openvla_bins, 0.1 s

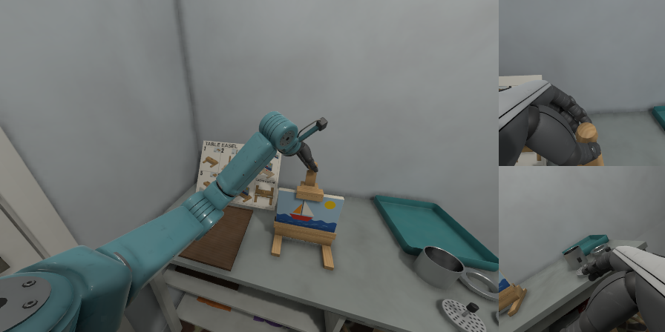R 411 421 167, -51 -12 86, 83 -32 45, 96, tips 15 -12 123, 21 106 124, 4 106 125. L 203 -2 534, 64 69 33, -1 44 -90, 20, tips 15 -27 124, 22 -64 125, 4 -61 125. Base. Head 38 26. Camera 536, 0 -90 -44

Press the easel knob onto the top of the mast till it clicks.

128 128 128 128 128 128 255 128 128 128 128 128 128 128 128 128 128 128 128 128 128 128 14 128 128 128 128 128 128 128 128 128 128 128 128 128 128
